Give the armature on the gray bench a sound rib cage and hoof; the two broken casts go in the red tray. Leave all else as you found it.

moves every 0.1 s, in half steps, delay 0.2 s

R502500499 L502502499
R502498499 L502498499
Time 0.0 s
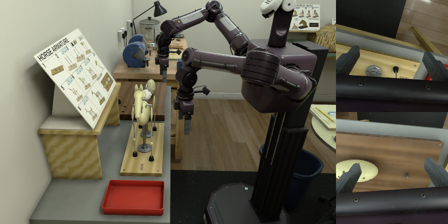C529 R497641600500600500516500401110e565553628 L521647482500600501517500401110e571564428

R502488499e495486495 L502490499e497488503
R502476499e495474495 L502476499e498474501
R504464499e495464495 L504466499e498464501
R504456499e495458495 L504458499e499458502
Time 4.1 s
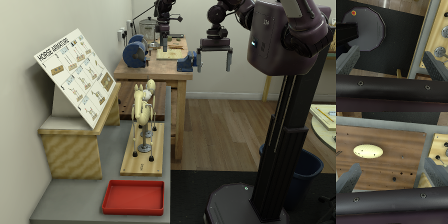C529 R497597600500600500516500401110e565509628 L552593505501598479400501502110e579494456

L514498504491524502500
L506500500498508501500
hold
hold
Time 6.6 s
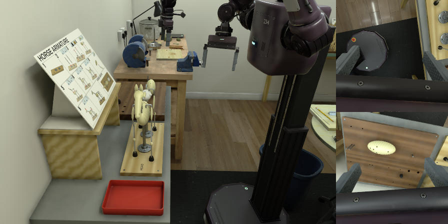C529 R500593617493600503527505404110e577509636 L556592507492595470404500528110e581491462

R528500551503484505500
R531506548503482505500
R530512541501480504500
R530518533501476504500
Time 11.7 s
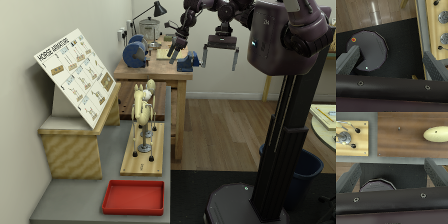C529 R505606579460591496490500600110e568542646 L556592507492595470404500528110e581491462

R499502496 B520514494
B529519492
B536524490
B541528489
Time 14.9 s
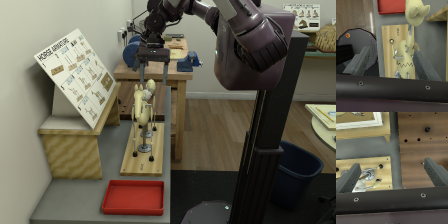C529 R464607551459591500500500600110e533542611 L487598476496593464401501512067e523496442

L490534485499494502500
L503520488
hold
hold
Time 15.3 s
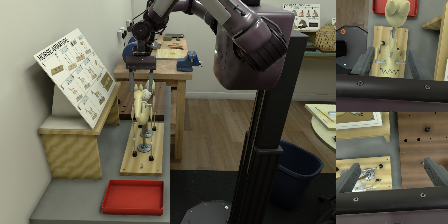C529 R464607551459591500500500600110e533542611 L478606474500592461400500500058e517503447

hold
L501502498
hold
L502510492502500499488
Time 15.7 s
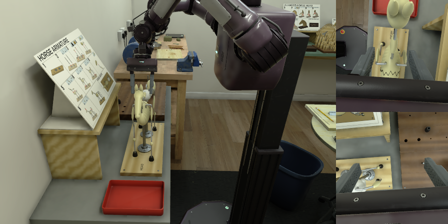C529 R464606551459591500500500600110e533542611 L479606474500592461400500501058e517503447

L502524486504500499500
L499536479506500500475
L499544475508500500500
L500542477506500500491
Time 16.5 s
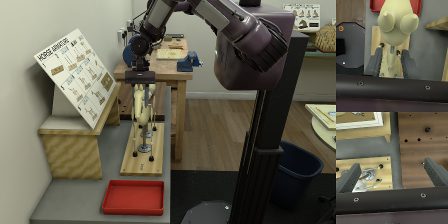C529 R464606551459591500500500600110e533542611 L478617468501594466400501501032e511508440

hold
L503502497500500500468
L501502496
hold
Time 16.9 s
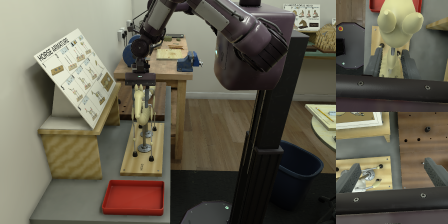C529 R464606551459591500500500600110e533542611 L478618468500594466400501501032e511508440

hold
hold
hold
hold
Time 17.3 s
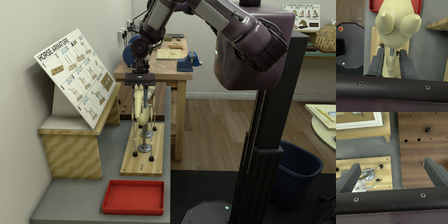C529 R464607551459591500500500600110e533542611 L478618468501594466400501501015e511508440

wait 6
L501502496
hold
hold
hold
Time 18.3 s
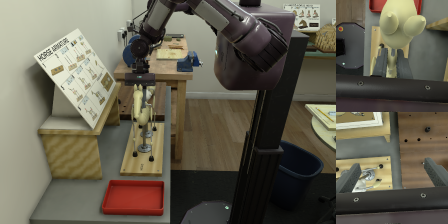C529 R464606551459591500500500600110e533542611 L477618468501594466400501501014e511508440

R506502479501500498496 L503488497
R510502457501500498487e466472478 L503474497e515480500
R514500433501500496500e452448462 L502466494e519476499
R518498412499500496477e440428440 L503466488
R520502402500500494500e437422427 L502468471
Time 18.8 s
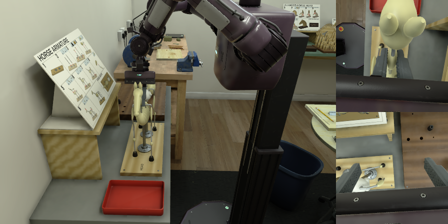C529 R465607545461592500500500600106e527536606 L477615468501594466400501501014e513505439

R521502400502500494490e434438416 L499474450499502502500
R523502399502500494500e439450411 L492478429498512501500
R524502397500500494490e449452405 L485482419496522501500e513488444
R522502398500500494500e453464404 L479488426495528503500e506496448
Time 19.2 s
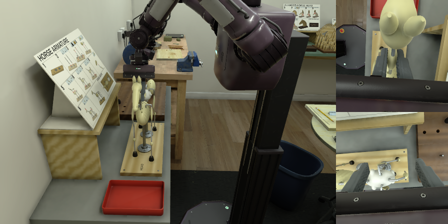C529 R468607527464593500501500600077e516524593 L477609462500594466400500501014e516501434

R522502396500500494490e458478404 L476496437493532502500e505498460
R522502398498500493500e472472397 L473500445493534502500e504502464
R520504402500500494492e480476399 L475502448493534504500e502508455
R518510410500500494500e480494407 L475500446495534505500e503510451
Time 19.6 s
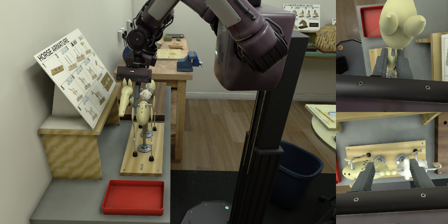C529 R473607501470595501501500600057e504514565 L471606445490593464403499525014e519500421

R513522421500500494500 L475500446495534503500e505512445
R503530449 L473500447493532504500e505516445
R497534481 L473502447492532506500e507520444
R496524499 L472500451492532508500e511518443
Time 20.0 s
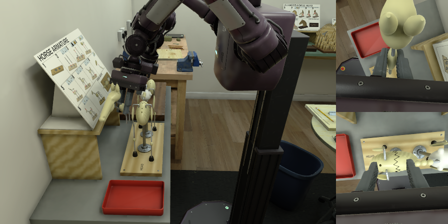C529 R475609484474596501501499600049e500514551 L466606434480591465412499547014e520501412

L471500453489532509500e512526441
L470500450488530513500e512536435
L471500448487528517500e516540434
L470502450487526519500e519540439
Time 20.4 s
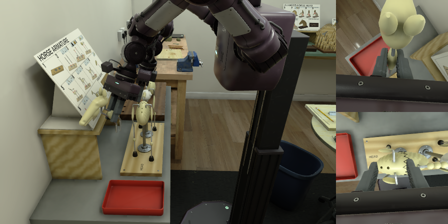C529 R475614481474597501501499600049e499516547 L458606422466588466426498567014e522506398

L469502454488524522500e522542442
R503500503 L470500459487522524500e526542443
L471500461487520525500e530546444
L473500462487520525500e537552442
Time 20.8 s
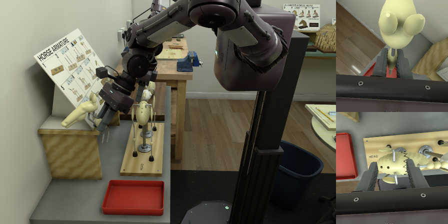C529 R475614481474597501501499600049e499516547 L451607410448578467442496581014e527515384

L473500462485520525500e547556440
L472500459485522525500e559560442
L471500461487522525500e569560446
L475498464489520524500e566556456
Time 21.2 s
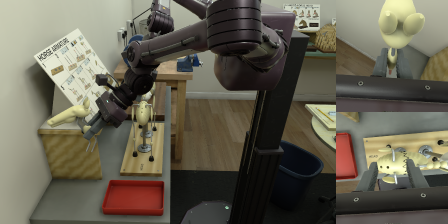C529 R475614481474597501501500600049e499516547 L443607400427562469458496591014e539530367

L478496467488518522500e556550468
L482496474491514518500e536538481
L488498484494510513500e519524491
L493498496496506507500
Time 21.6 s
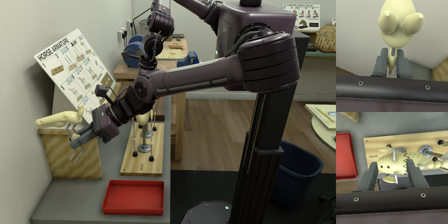C529 R475614481474597501501499600049e499516547 L438607391415546475471499596014e551541360

hold
hold
hold
hold
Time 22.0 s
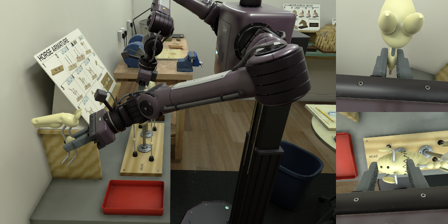C529 R475614481474597501501500600049e499516547 L436606389412542477475500597014e552542359

hold
R503502505 L503500505
R502502507
L505498505
hold
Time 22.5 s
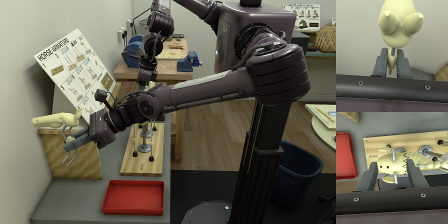C529 R475614481474597501501499600049e499516548 L436606390412542477475500597014e552542359

hold
hold
R497512503500500500485
R495526505498502499474 L501500502
R493534504
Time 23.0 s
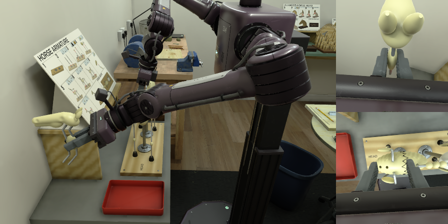C529 R475614481474597501501499600049e498517548 L436606390412542477475500597014e552542359

R493536504500502500500
R495530503500502500500
R498524501
hold
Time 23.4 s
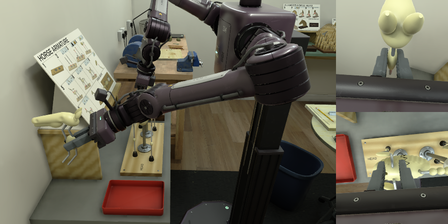C529 R473622482475597501502500600023e496521547 L436606390412542477475500597014e552542359

R501504502
L503500503
R501502502500500500477
hold
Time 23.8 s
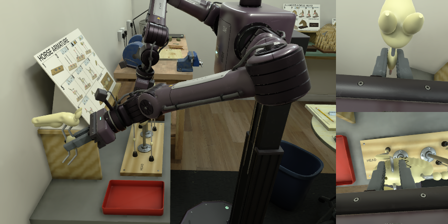C529 R472624482475597501503500600023e496522546 L436606390412542477475500597014e552542359

R503500503
hold
hold
hold
hold
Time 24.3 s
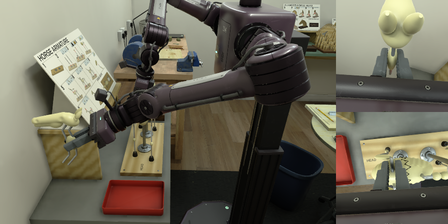C529 R472624482475597501503500600005e496522546 L436606390412542477475500597014e552542359

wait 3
R501492502
R501482502
R503476503
R501474504
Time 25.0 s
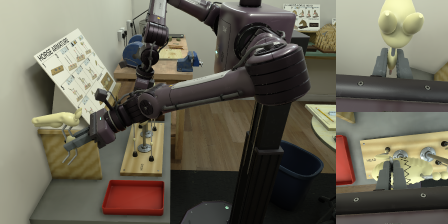C529 R472622482475597501503500600004e496521547 L436606390412542477475500597014e552542359

R485474517
R468476533
R460476557498498499500
R460476580e520484570
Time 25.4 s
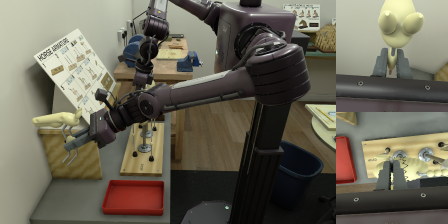C529 R470616484475597501503500600004e498518551 L436606390412542477475500597014e552542359

R478482598e528486578
R495488602e533494586
R503494602e537500587
R505496605
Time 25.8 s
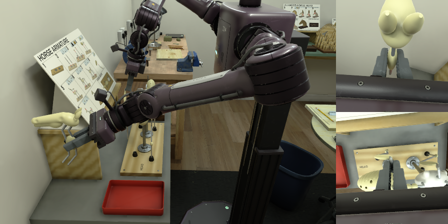C529 R462612502475597500502501600004e504516569 L436606390412542477475500597014e552542359

R503496604502500501500
R501496604
R503496604
R502496606e560518570
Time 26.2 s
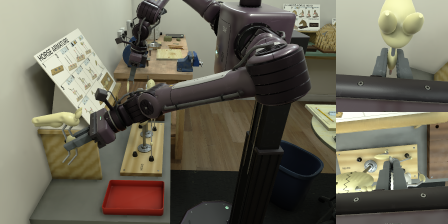C529 R463610525474597500501500600004e515519589 L436606390412542477475500597014e552542359

R500494606e559532566
R495494602e554546560
R480496598e541534540
R460494593
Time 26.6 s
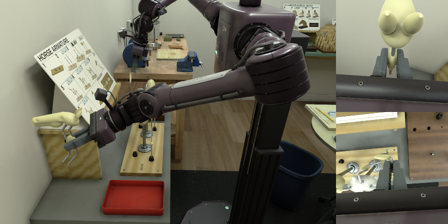C529 R463609545474597500501501600004e525523601 L436606390412542477475500597014e552542359

R441494579
R426496565
R417494554
R415494545e453496468
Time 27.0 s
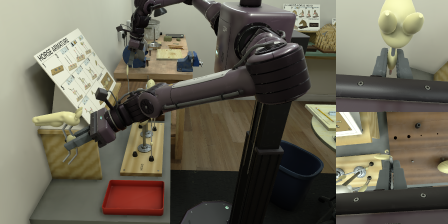C529 R454608565475597500501501600004e531529607 L436606390412542477475500597014e552542359

R418502536e447506465
R426512530e444514462
R435520520e446516461
R444526509
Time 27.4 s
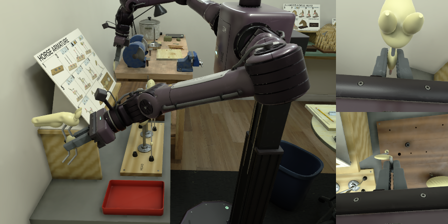C529 R435607576475597500501500600004e522529601 L436606390412542477475500597014e552542359

R456526502
R469522500
R488514499
R500506500
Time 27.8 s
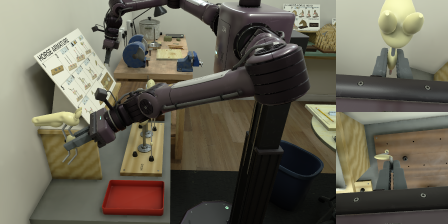C529 R422612579475597500502500600004e512532593 L436606390412542477475500597014e553542359

R504500501
hold
hold
hold
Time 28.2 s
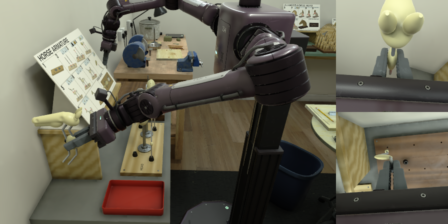C529 R420614579474597500502500600004e510533592 L436606390412542477475500597014e553542359

R502502499
hold
R502500499
hold
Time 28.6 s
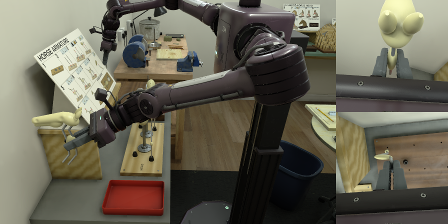C529 R419614579475597500502500600004e510533592 L436606390412542477475500597014e553542359

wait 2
R498510499
R492518500
R494522500500498500500
R498522499
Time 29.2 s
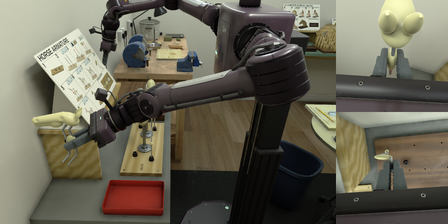C529 R419615579474597500502500600004e510533591 L436606390412542477475500597014e553542359

R502518499
R504512501
R504510501
R504510501
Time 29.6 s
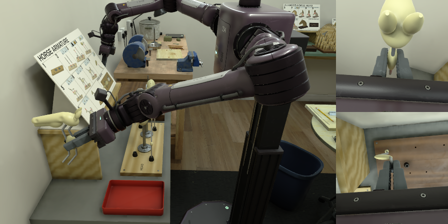C529 R417619579475597500501500600004e508536590 L436606390412542477475500597014e553542359

hold
hold
hold
hold
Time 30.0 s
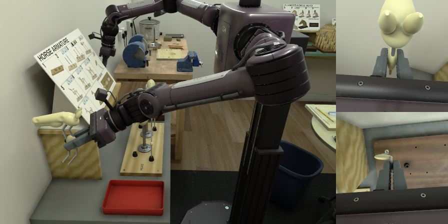C529 R417621579474597500501500600004e508536590 L436606390412542477475500597014e553542359

hold
hold
R504500499
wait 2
R504512501
R504524501
R504528501
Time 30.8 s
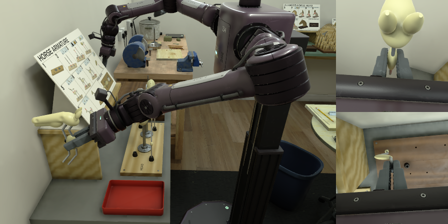C529 R417621579474597500501500600004e508536590 L436606390412542477475500597014e553542359

R504526501500500500524
R504516501
hold
hold
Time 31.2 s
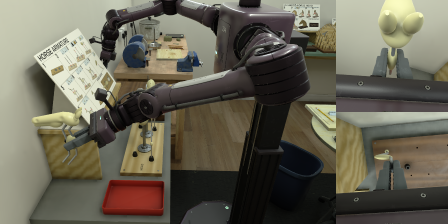C529 R417627579474597500501500600004e507539590 L436606390412542477475500597014e553542359

R504500499
hold
hold
hold
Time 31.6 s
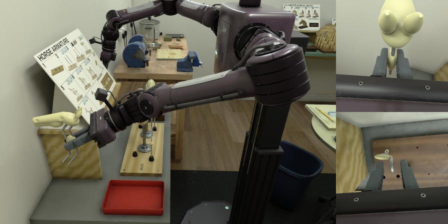C529 R417627579474597500501500600028e507539590 L436606390412542477475500597014e553542359

R508482500
R515462498
R535450487
R558448476
R576460463499502498500
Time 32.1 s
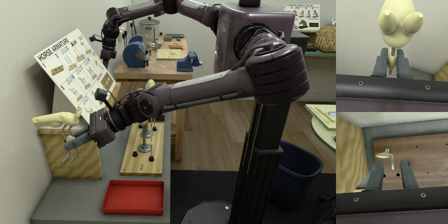C529 R419621578474597500501500600028e511536593 L436606390412542477475500597014e553542359

R588478451
R591488446500500500500
R594490445
R592490442
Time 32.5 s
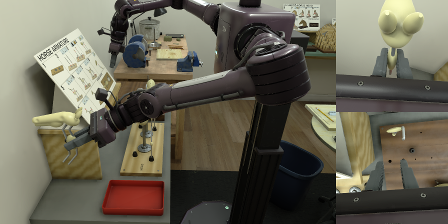C529 R436613569475597500501501600028e521534602 L436606390412542477475500597014e553542359

R588490435501500498503
R582492429e499486496
R575494423499500498504e489480487
R569496415e478470475
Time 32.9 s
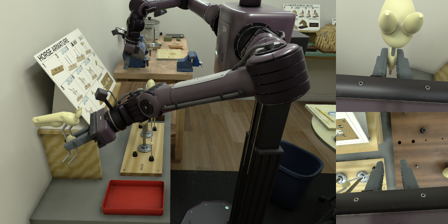C529 R453611557474597500501500600028e526534605 L436606390412542477475500597014e552542359

R562496409500500500503e465458459
R554498407e456458449
R547498403500500500503e451456437
R541500401e446460423
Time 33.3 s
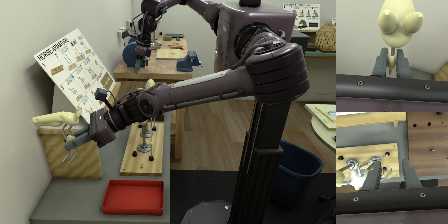C529 R469609536474597500501500600035e520526598 L436606390412542477475500597014e552542359

R537500400498500499504e448464415
R536500400e458456404
R536500400498500499503e464458397
R535498402500500500500e468474398
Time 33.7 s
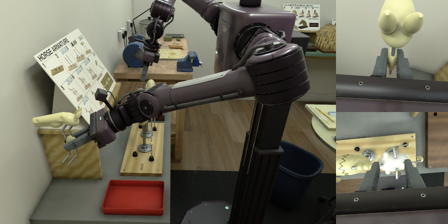C529 R478609514474597500501500600042e509516578 L436606390412542477475500597014e552542359

R535500402e471488401
R532508407e474498404
R524516419e480506414
R511530451e484514444
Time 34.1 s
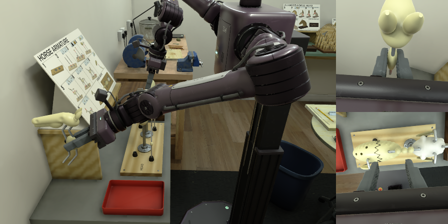C529 R484608494474597501502500600045e503512561 L436606390412542477475500597014e552542359

R501536482498498499503
R498524499
hold
hold
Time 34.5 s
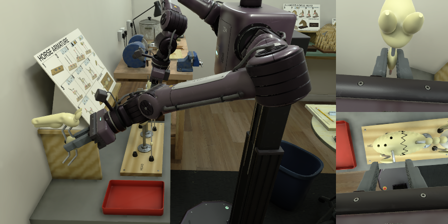C529 R487614481475597501501500600045e499515547 L436606390412542477475500597014e552542359

hold
hold
hold
R501502502
